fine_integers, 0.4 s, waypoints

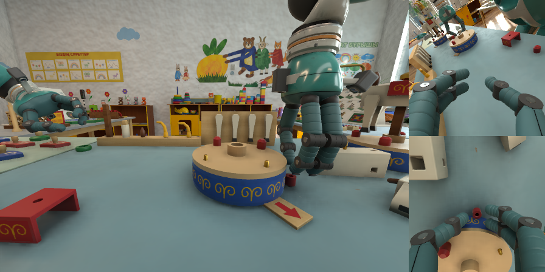R 406 -109 45, -5 2 -100, -100 -5 5, 23, tips 0 -21 146, 12 20 147, -12 19 146. L 471 353 91, -24 -90 -35, -80 39 -46, 23, tips 0 21 146, 12 -19 147, -12 -19 147. Base. Head 6 12. Camera 178 10 128, 97 11 -21, 11 -99 0
40563,-10890,4464,22629,-21475,-772,2348,0,-2093,14563,1151,1989,14679,-1152,1939,14643,47092,35343,9137,8283,-19652,11612,2266,0,2050,14556,1152,-1916,14690,-1152,-1937,14684,0,0,0,1106,2092

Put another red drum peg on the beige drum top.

40476,-10903,1851,22683,-21518,-684,2338,0,-2100,14559,1152,1924,14679,-1152,1945,14650,47079,35325,9149,8280,-19651,11611,2250,0,2061,14554,1152,-1906,14695,-1151,-1888,14690,-1,1,-3,1103,2091
